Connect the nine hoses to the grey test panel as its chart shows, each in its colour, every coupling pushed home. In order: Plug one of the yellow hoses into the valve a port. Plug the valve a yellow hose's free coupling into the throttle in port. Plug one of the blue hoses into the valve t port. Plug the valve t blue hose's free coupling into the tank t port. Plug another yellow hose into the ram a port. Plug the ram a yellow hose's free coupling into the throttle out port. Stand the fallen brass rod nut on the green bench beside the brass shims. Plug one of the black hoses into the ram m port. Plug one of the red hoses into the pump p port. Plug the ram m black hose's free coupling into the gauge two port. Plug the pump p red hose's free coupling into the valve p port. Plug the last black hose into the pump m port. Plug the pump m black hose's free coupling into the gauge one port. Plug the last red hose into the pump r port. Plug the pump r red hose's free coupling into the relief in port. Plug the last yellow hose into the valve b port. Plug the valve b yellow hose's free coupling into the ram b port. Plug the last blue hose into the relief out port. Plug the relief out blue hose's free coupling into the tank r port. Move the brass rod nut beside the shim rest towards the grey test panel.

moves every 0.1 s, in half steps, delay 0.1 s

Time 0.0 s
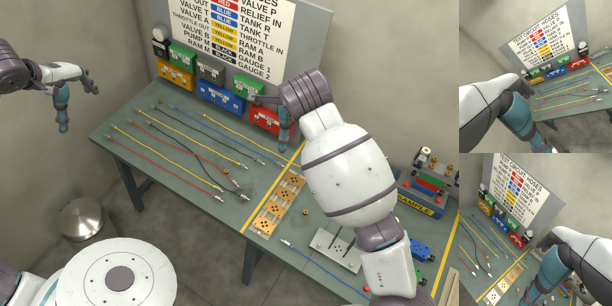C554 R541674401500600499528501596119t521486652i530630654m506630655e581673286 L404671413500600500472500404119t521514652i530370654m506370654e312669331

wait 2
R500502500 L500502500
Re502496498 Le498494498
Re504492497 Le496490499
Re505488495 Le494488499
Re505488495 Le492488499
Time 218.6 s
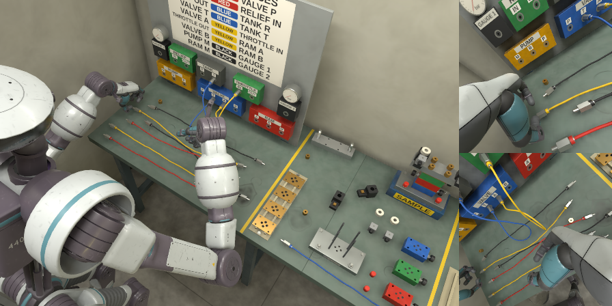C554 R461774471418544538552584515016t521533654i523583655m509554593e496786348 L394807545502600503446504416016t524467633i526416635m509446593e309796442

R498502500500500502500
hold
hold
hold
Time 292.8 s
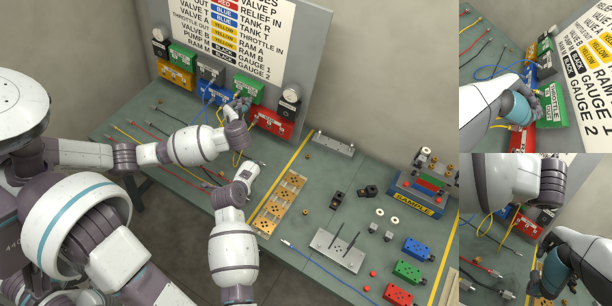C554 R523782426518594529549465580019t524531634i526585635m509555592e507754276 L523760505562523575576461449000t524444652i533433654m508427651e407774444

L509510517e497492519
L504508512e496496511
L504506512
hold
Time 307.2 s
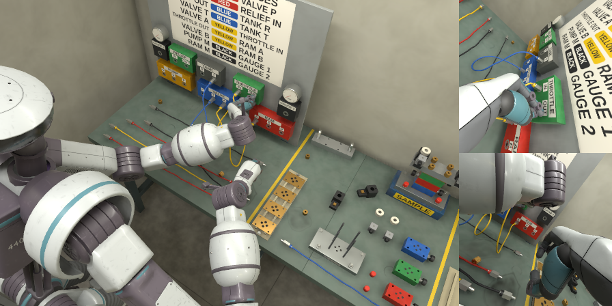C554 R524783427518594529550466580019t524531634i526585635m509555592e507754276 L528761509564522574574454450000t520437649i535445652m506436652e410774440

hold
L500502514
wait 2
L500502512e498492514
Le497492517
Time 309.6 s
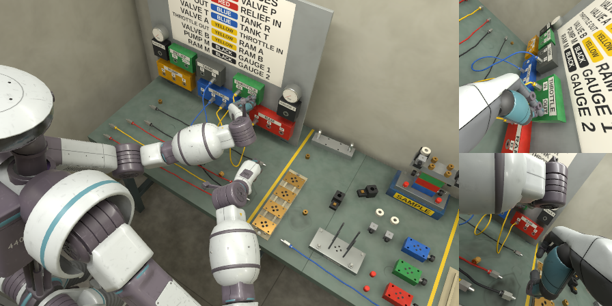C554 R524783427518594529550466580019t524531634i526585635m509555592e507754276 L528761508564522574574455450000t521436649i535445652m506436652e410773441

L496500513t501526504i500477503m502484501
L498502512t501534505i500470503m502480502
Li501466504m503477503
Lt504527505i501466504m504485501
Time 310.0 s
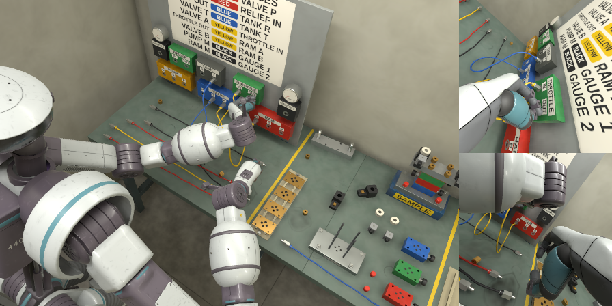C554 R524783427518594529550466580019t524531634i526585635m509555592e507754275 L528760509564522574574455449000t519438646i532443650m506428652e410772442

Li501466503m503489501
L484514515t500503500i500465502m503493500
L468512505i499463503m504496500e474516514
L450510494i499462503m504499499e461522522
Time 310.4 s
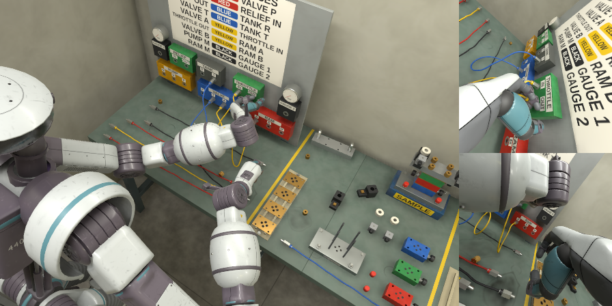C554 R524783426518594529550466580019t524531634i526585635m509555592e507754275 L530759507564522574574456449033t521471653i533427650m507408655e412772441

L437508486i498462503m504503499e455526521
L438502480i497464503m504507498e458524519
L457488474500498498500i500498501m501507499e472512515
L470492476i502506502m499505500e480506511
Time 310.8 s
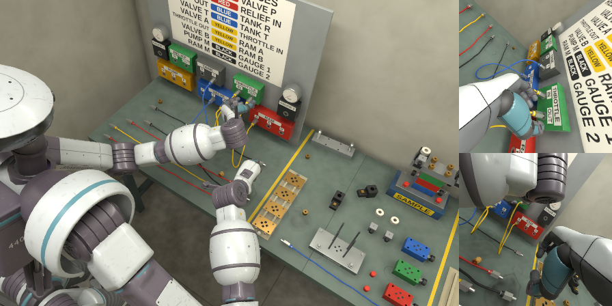C554 R523783428518594529549466580019t524531634i526585635m509555592e507754276 L520759505564522574574455449050t521471653i531394654m511407655e403776446

L485496484i500510502e489504506
Li501512501m498502500
L498500500i501512500m499501500
Li502509499
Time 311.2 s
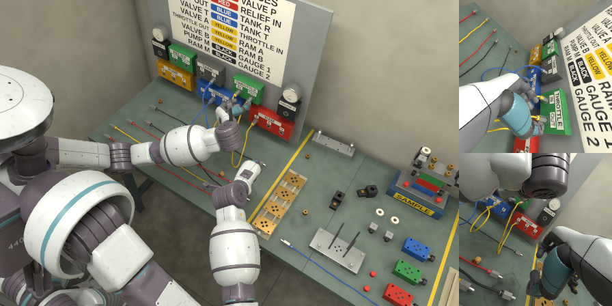C554 R524783427518594529550466580019t524531634i526585635m509555592e507754276 L516758501563522574574455450043t521471653i532404656m509412654e401777447

L500502500
L502502500502500502500i500502499
L506502499505500507500e503488516
L508504501508500513500e505478530
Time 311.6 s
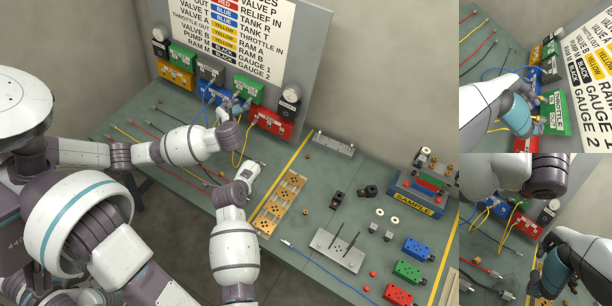C554 R524783427518594529550466580019t524531634i526585635m509555592e507754276 L516758501563522575574455450038t521471653i534412655m509413654e401777447

L509504503511500517500e506470538
L508506501511502518500e504468540
L508504501511502518500e507464541
L508506501511500518500e508464539
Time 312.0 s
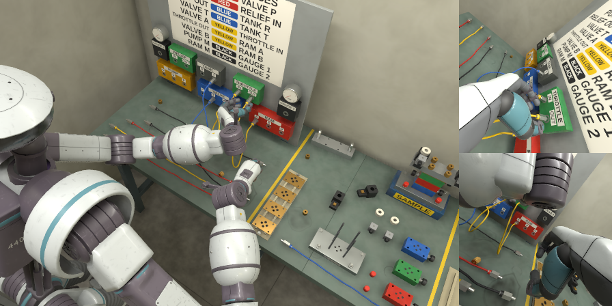C554 R524783427518594529550466580019t524531634i526585635m509555592e507754276 L518759501561523576579468447038t521471653i534413654m509413654e402771455

L510504500513500518500e512462535
L509504503513502518500e511462533
L509504505511502518500e511460531
L511508508508500515500e514464524
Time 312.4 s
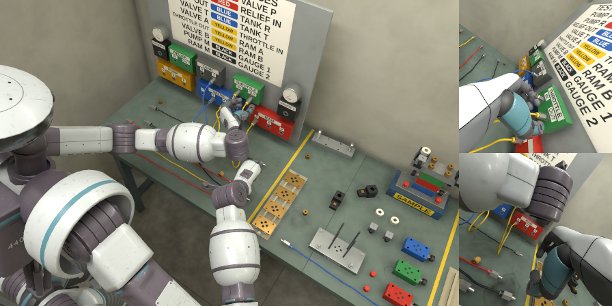C554 R524783427518594529550466580019t524531634i526585635m509555592e507754276 L519760502558523578582483445038t521471653i534413654m509413654e404763462

L517510518504500510500e516474512
L517510520
hold
hold
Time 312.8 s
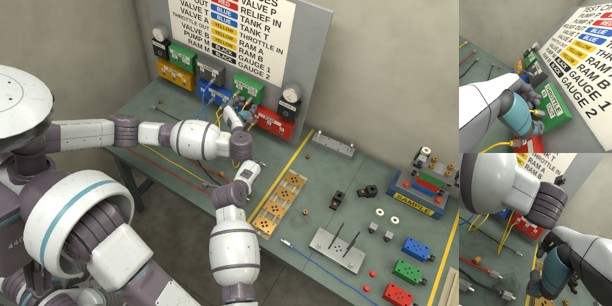C554 R524783427518594529550466580019t524531634i526585635m509555592e507754276 L522762505555525579583493444038t521471653i534413654m509413654e407757465

hold
hold
Lm500501500
Lt500496500i500503500m500504500
Li500504500m500505500
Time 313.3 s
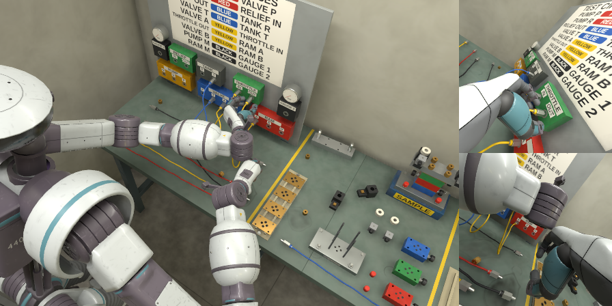C554 R524783427518594529550466580019t524531634i526585635m509555592e507754276 L523762505555525579583493444037t521471653i534413654m509414654e407758465

Lt500496500m500505500
Lt500496500i500504500m500505500
Lt500496500i500504500m500505500
Li500504500m500505500
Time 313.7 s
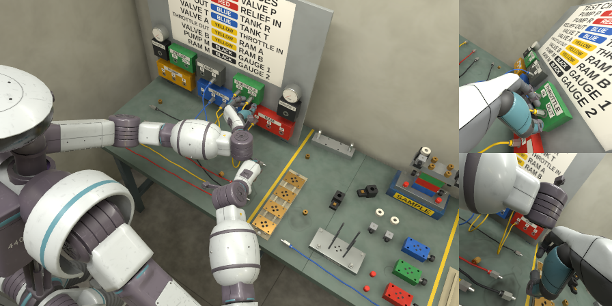C554 R524783427518594529550466580019t524531634i526585635m509555592e507754276 L523762505556525579583493444029t521467653i534417654m509419654e407757465

Lt500496500i500504500m500505500
Lt500496500i500504500m500505500
Lt500496500i500504500m500505500
Lt500496500i500504500m500505500
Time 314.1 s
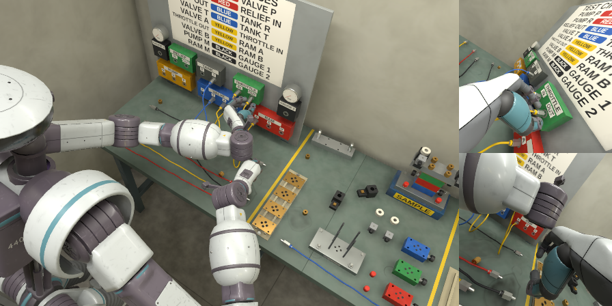C554 R524783427518594529550466580019t524531634i526585635m509555592e507754276 L523762505556525579583493444017t522462653i534422654m509425655e407758465

Lt500496500i500504500m500505500
Lt500496500i500504500m500506499
Lt500496500i500505500m500506499
Lt499496500i500505500
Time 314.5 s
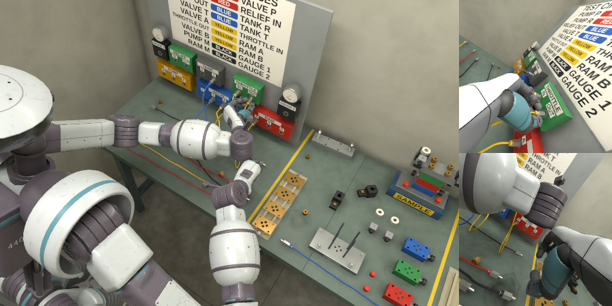C554 R524783427518594529550466580019t524531634i526585635m509555592e507754276 L522762505556525579583493444008t522457653i534427655m509431655e407758465

Lt499496500i500505500
Lt500501500i500506500
Lt500495499i499503499
Lt502480493i497509496m500508496
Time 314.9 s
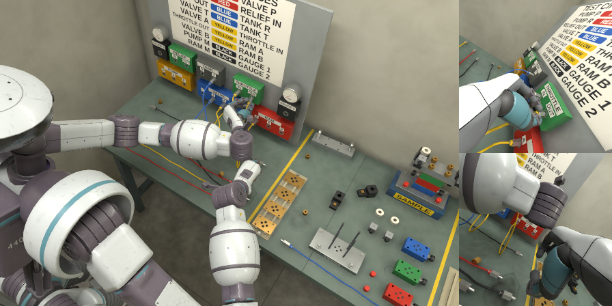C554 R524783427518594529550466580019t524531634i526585635m509555592e507754276 L522762505556525579583493444003t521456654i535431656m509434654e407758465

Lt504466485i496515492m499514492
L500498502502500500500t505460481i496519491m498518490
L502496502
hold
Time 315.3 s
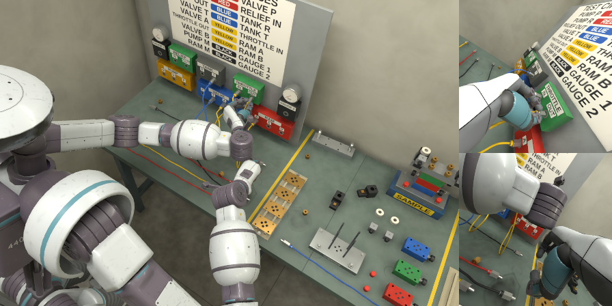C554 R524783427518594529550466580019t524531634i526585635m509555592e507754276 L522762505555525579583493444000t523450652i535430655m509438653e407758465

Lt503469484m498509495
hold
hold
L503506506
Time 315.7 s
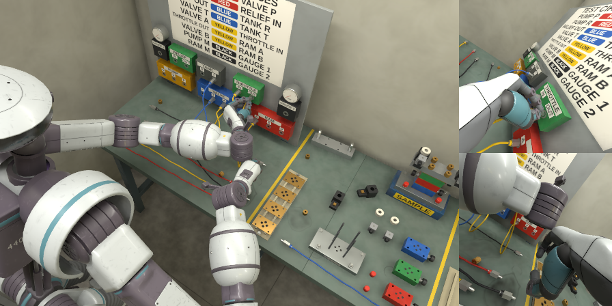C554 R524783427518594529550466580019t524531634i526585635m509555592e507754276 L523761505556524580583493444000t525443650i536434654m509445649e407757465

L503506508
L504506510
L506506511498500502500
L508506513504500512500
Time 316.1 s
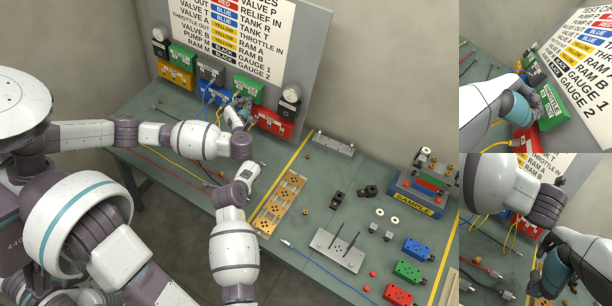C554 R524783427518594529550466580019t524531634i526585635m509555592e507754276 L523761505556524580583493444000t525443650i536434654m509445649e407757465

L508506513511500520500
L508508513514500522500
L508508515
L509506517495502497500e501494504
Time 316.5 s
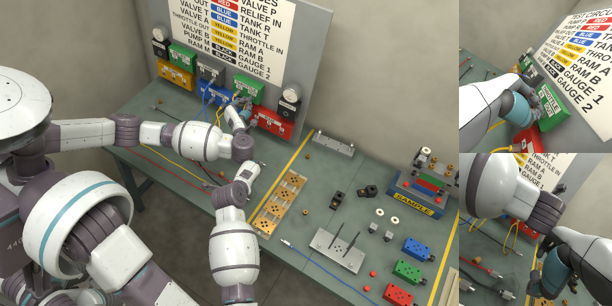C554 R524783427518594529550466580019t524531634i526585635m509555592e507754276 L523761505553524581583506444000t524443650i536434654m509445649e408756465

L507504519485502482500e497498507
L507504519480500475500e492518489
L507504521480500475500e491542467
L506506523482500475500e491550455
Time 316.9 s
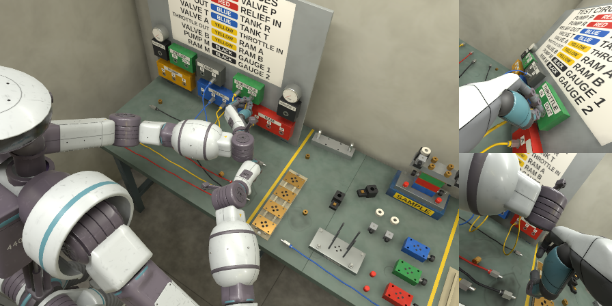C554 R524783427518594529550466580019t524531634i526585635m509555592e507754276 L524761505556524579582494444000t524443650i536435653m508446648e408757464

L506508527485498480500e495542458
L506508527498498498500t503471485i494516493e502510488
L510510527511500517500e507476521
L513512528518500525500e510456537
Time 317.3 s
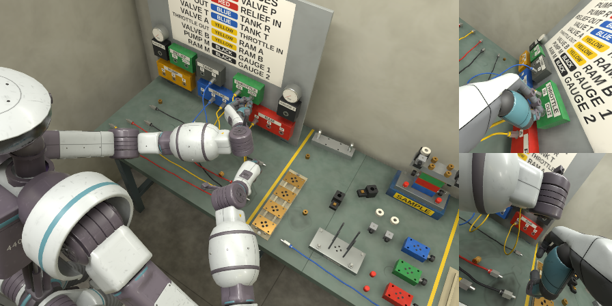C554 R523783426518594529550466580019t524531634i526585635m509555592e507754276 L524760505558524578581480445000t523444650i535436653m508447648e407765457

L513512530516500524500m499505498e512452537
L513512532503500508500e507466529
L511510533491500491500e499494506
L511508531490502489500t504472486e497508494
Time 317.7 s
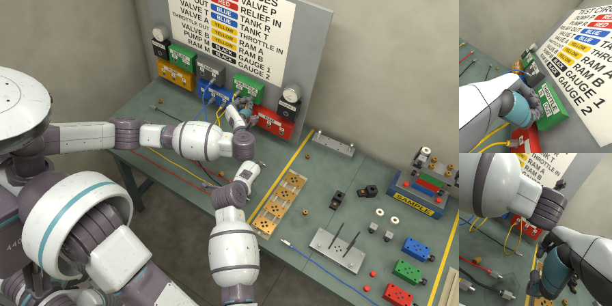C554 R523783427518594529549465580019t524531634i526585635m509555592e507754276 L524761506555524580583495444000t522443650i534435654m507448647e409758463

hold
hold
hold
hold
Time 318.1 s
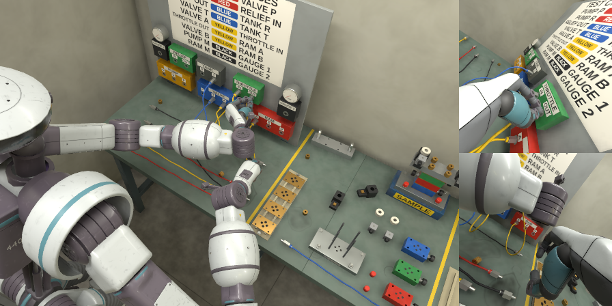C554 R523783427518594529549466580019t524531634i526585635m509555592e507754276 L525761506557524579582489444000t522441649i533437653m507447647e408759462

L503508518
L500508514
L497508509
L495508505
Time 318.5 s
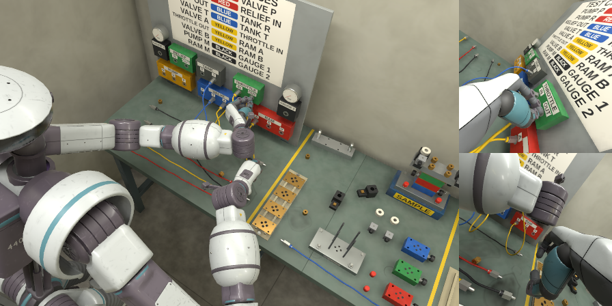C554 R524783427518594529550466580019t524531634i526585635m509555592e507754276 L525761506557524579582489444000t522440649i533437653m507447647e408760462

L495508505
L495506505
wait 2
L500500502500500500500
hold
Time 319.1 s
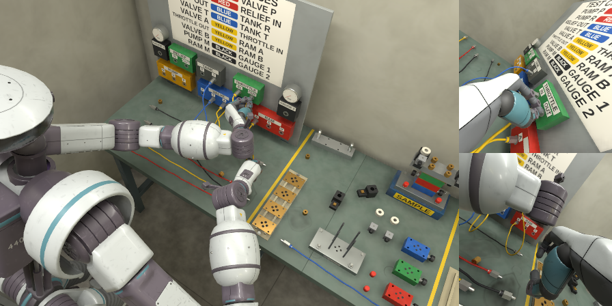C554 R524783427518594529550466580019t524531634i526585635m509555592e507754276 L524761506557524578582489443000t522440649i533437653m507447648e407760462

hold
hold
L500500500500500500500
hold
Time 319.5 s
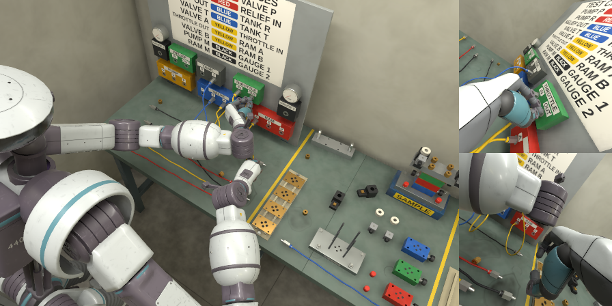C554 R524783427518594529550466580019t524531634i526585635m509555592e507754276 L524761506558524578582489443000t522440649i533437653m507447648e407760462

hold
Li496515493
L500500500500500500500
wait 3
L496504503498498502500
L495508505t503486492i497509495m500499500e501494506
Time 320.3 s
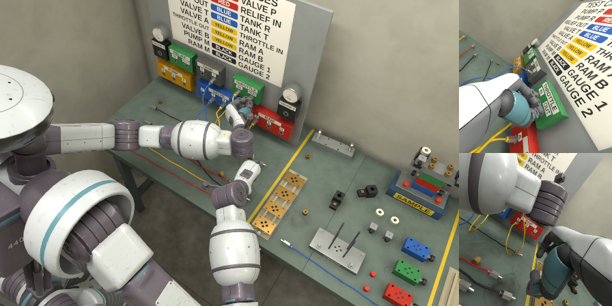C554 R524783427518594529550466580019t524531634i526585635m509555592e507754276 L525761506558523578581489443000t522439649i534436654m507447647e407760462

L495506505498498500500t501507500i499495499m501484505
Lt499525504i502484502m501472507
L497506505498498500500t499528505i500482502m501473507
L495504505i500481503m502470507
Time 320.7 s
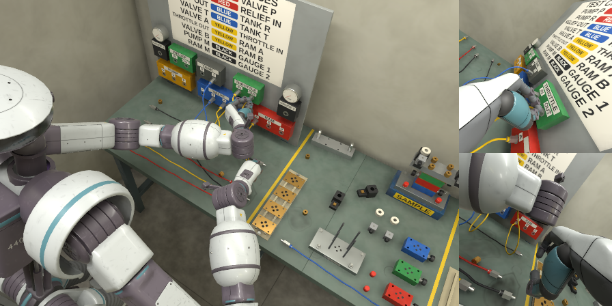C554 R524783427518594529550466580019t524531634i526585635m509555592e507754276 L524761506557524578582489443000t523440647i533434652m507441648e407759463

L484488503t499512502i500483503m503473506e492492515
L468474493i500484503m503474506e483486531
L446462480494506501500i499486502m504477505
L433458464486514500500i499500500m501496501e438540516
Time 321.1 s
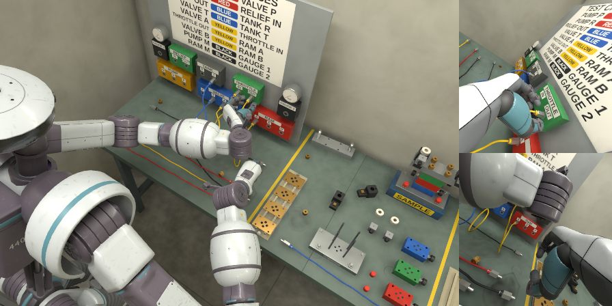C554 R524783427518594529550466580019t524531634i526585635m509555592e507754276 L521758503557525578582488444037t521467653i534413655m510407656e406758465

L424474455480522499500i500505499m499509499e421580484
L422488456476526500500i500506499m498512499e414600459
L419494462476526500500m499509499e417600440
L418494467475526498500e422584444
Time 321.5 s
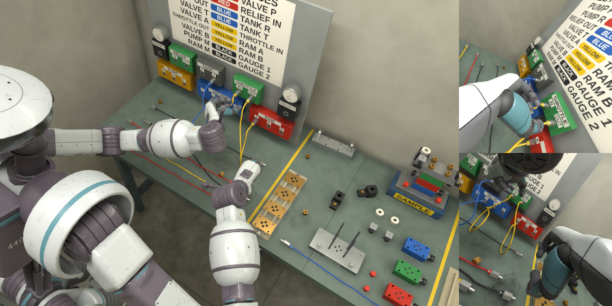C554 R524783427518594529549466580019t524531634i526585635m509555592e507754276 L507753495568535565573480435033t521468653i533415655m509412655e390772464

L422492468475526498500i500501500
L428490471475526498500
L446488480476526500500e447512513
L464482488474528502500e464496526
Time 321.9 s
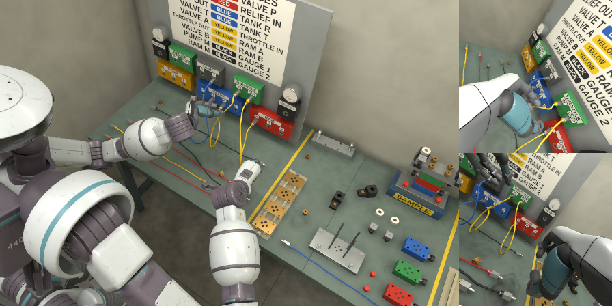C554 R524783427518594529549466580019t524531634i526585635m509555592e507754276 L490752485580545539557463426031t521468653i533417655m509417655e375785456

L481476493474528502500e483490523
L487478494474528502500e493492517
L486482486474528504500e485482533
L480486477474528504500e472470553
